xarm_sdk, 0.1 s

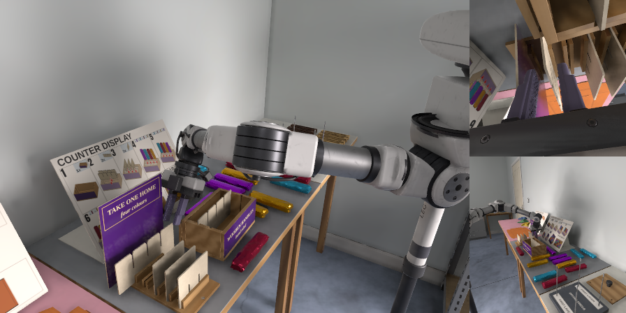R 796 -161 111, 25 43 -87, -87 50 0, 24. Base. Camera 641 597 633, -1 -91 -40, -100 -1 3
arm.set_servo_cartesian([796.2, -161.2, 111.3, 179.8, 30.0, -120.1])
arm.set_gripper_position(187)
base.move(0.0, 0.0, 0.0)

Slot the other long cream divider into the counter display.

arm.set_servo_cartesian([799.8, -155.4, 98.4, 179.9, 30.0, -120.1])
base.move(0.0, -0.1, 0.0)
